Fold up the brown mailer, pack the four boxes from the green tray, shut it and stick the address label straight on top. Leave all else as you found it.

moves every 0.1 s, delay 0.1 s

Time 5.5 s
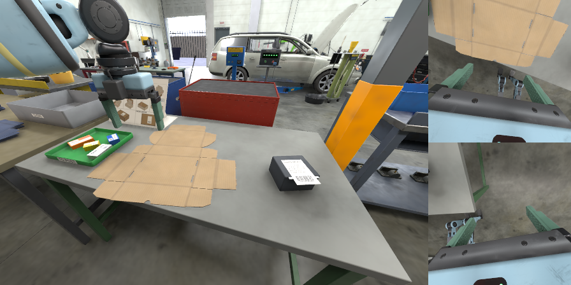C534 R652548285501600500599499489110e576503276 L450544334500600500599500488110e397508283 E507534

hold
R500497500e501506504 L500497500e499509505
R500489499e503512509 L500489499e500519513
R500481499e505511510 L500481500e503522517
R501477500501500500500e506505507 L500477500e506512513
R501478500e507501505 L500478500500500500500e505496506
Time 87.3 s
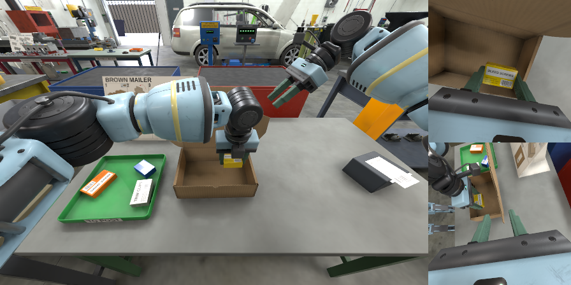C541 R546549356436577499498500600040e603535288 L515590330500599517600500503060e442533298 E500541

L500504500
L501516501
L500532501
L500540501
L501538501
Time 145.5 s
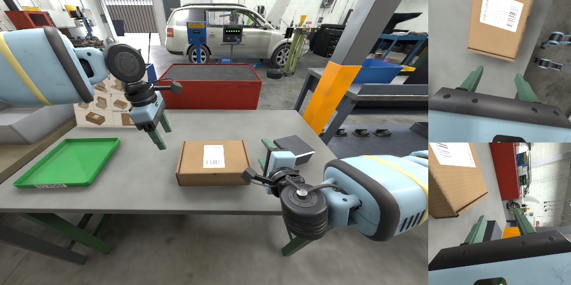C541 R539577331498526597499403526060e614540282 L463570336517598503502503400069e396516282 E500541

hold
hold
hold
hold
hold
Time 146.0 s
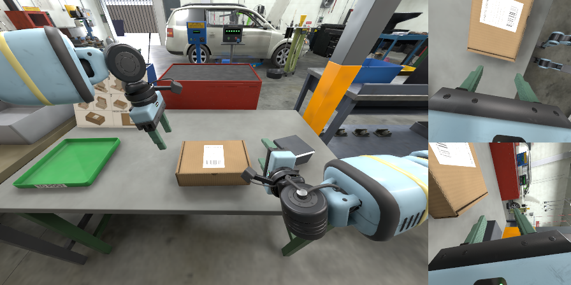C541 R539577331498526597499403526060e614540282 L463570336517598503502503400069e397516282 E500541

hold
hold
hold
hold
hold
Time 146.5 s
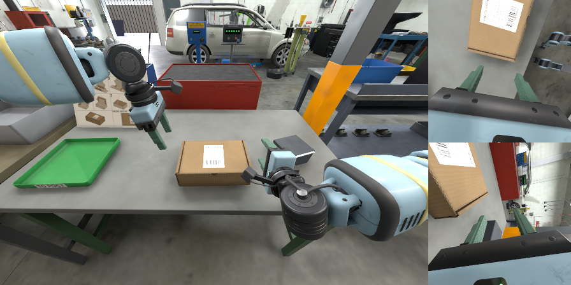C541 R539577331498526597499403526060e614540282 L463570336517598503502503400069e397516283 E500541

done
